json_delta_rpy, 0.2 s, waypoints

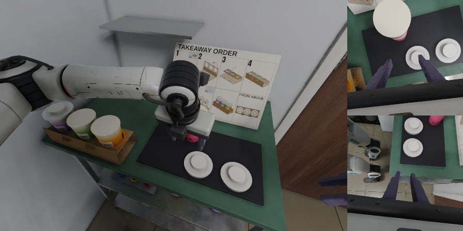R 367 -284 143, 10 49 -87, 98 -20 0, 30. L 450 48 118, 29 -5 -95, -20 -98 -1, 76. Base. Head 14 44. Camera 150 19 509, 71 17 -69, 23 -97 0

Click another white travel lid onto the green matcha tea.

{"right": {"position": {"x": 0.0, "y": -0.2, "z": -0.2}, "rotation": {"roll": 0.1, "pitch": 0.0, "yaw": 0.0}}, "left": {"position": {"x": -2.0, "y": -34.1, "z": -12.0}, "rotation": {"roll": -0.5, "pitch": -0.1, "yaw": -3.0}}, "head": {"pan": -0.1, "tilt": -0.1}}
